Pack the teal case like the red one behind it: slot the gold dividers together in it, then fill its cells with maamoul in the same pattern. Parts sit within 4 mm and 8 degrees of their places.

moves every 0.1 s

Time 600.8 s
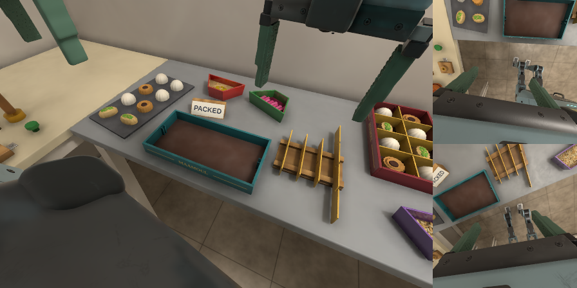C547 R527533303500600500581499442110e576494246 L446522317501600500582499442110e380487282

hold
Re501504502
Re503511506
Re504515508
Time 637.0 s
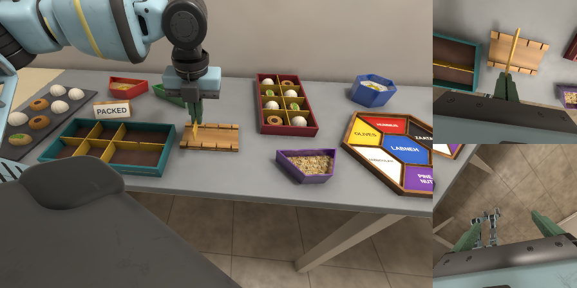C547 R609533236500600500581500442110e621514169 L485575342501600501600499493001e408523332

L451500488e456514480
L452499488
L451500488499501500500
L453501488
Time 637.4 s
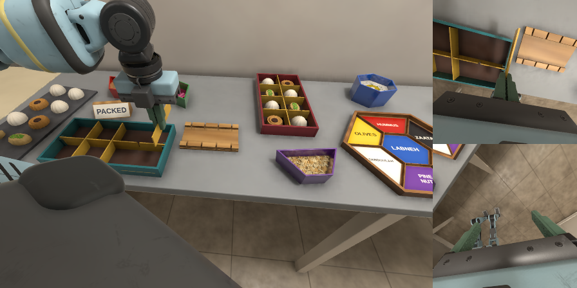C547 R609533236500600500581500442110e621514169 L463575337500600500600500492001e388530321

L459508489
L467514492
L479518495
L490518497
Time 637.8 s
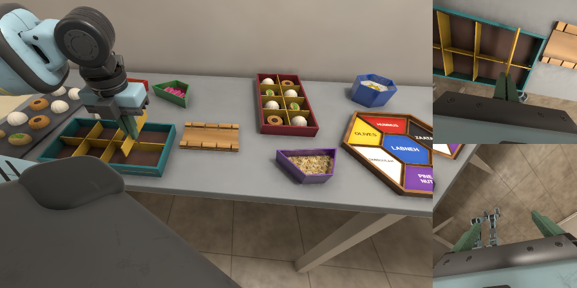C547 R609533236500600500581500442110e621514169 L449579333501600499600499492001e376538310

L497511499
hold
L500500501
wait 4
L500501500
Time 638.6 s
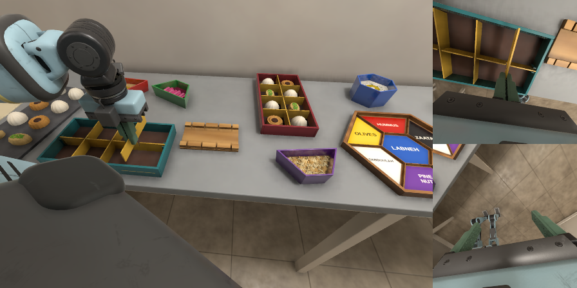C547 R609533236500600500581500442110e621514169 L448583333500600499600500492001e375539309

L500504500
L500505500
L500505500
L500506500
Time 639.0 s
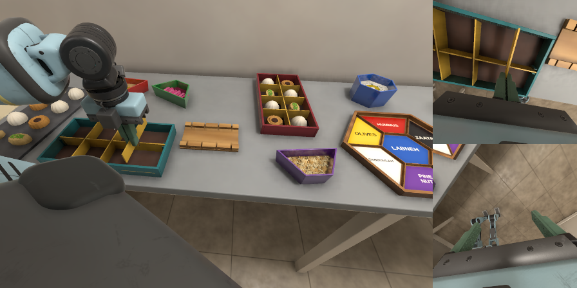C547 R609533236500600500581500442110e621514169 L448585333500600499600500492001e375539309

L500506500
L500505500
L500505500
L500505500
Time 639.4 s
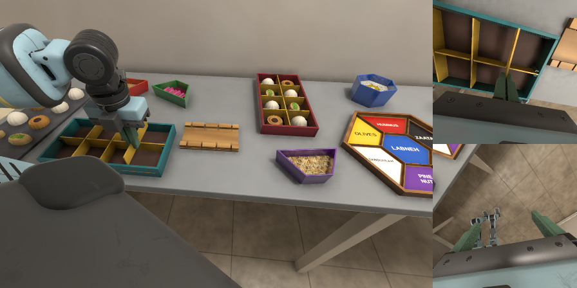C547 R609533236500600500581500442110e621514169 L448587333500600499600500492001e375540309

L500506500
L500506500
L500505500501501500500
L500505500
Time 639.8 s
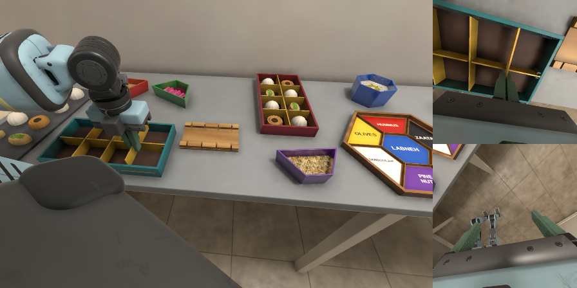C547 R609533236500600500581500442110e621514169 L448590333500600499600500491001e375540309

L500505499500500500500
L500505500
L500505500
L500506500
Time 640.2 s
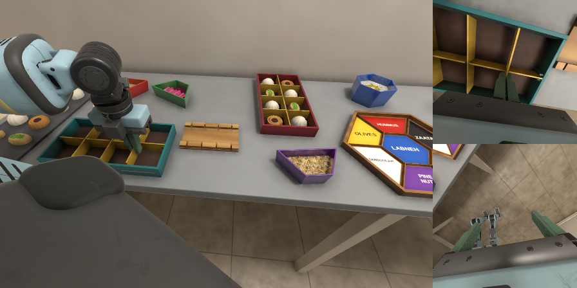C547 R609533236500600500581500442110e621514169 L448592333500600499600500491001e375540309

L500506500
L500504500
hold
hold
L500500500500500500500
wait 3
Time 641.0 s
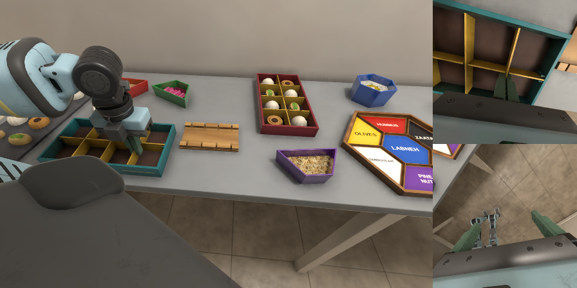C547 R609533236500600500581500442110e621514169 L448593333500600500600500491001e375540309

L500500500500500500520
hold
hold
hold
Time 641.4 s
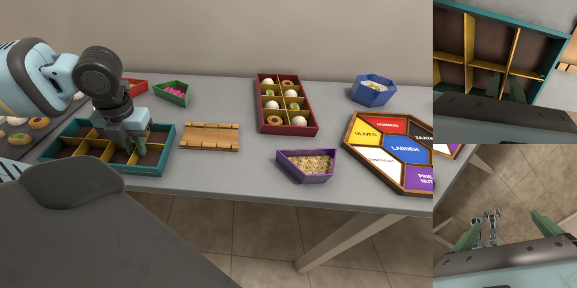C547 R609533236500600500581500442110e621514169 L448593333500600500600500491021e375540309

hold
hold
L500495500
L500489500
L500480501
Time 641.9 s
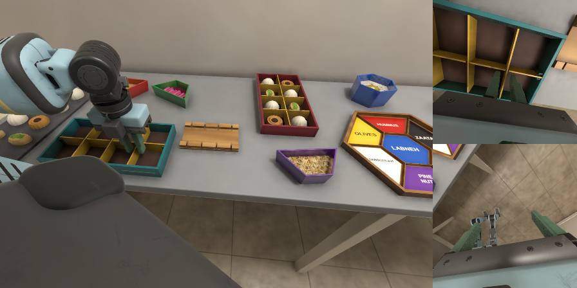C547 R609533236500600500581500442110e621514169 L448590333500600500600500491021e375540309

L500474501
L500470500
L500468500
L500469501
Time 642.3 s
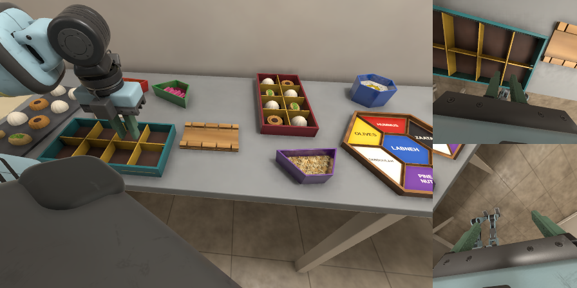C547 R609533236500600500581500442110e621514169 L448577333500600500600500491021e376538310

L500472501
L500478501
L500486500
L500493500
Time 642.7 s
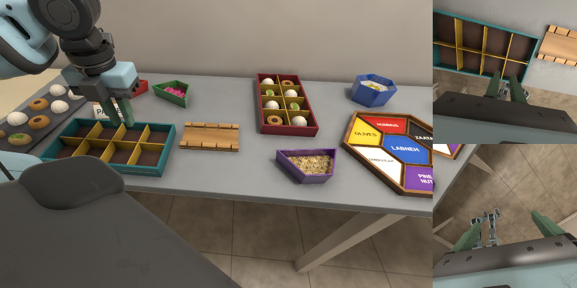C547 R609533236500600500581500442110e621514169 L448568333500600500600500491021e377536311

L500498500
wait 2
B499501500
B498506502
B495512504
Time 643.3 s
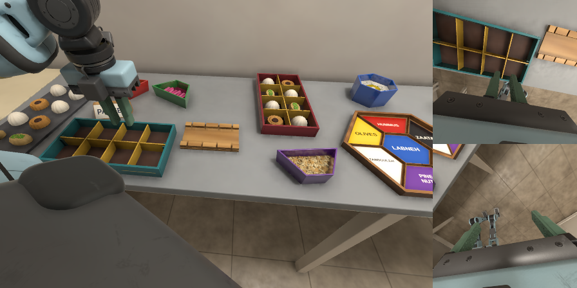C547 R609533236500600500581500442110e620514170 L448568333500600500600500491021e376536311

B492518505
B489523507
B487528509
B486532510
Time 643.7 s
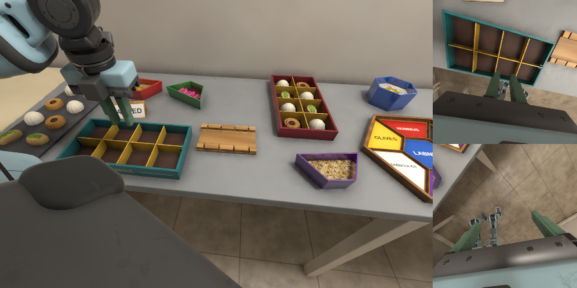C547 R609533236500600500581500442110e621514169 L448568333500600500600500491021e377536311

B485534510
B485535510
B485534510
B485533510
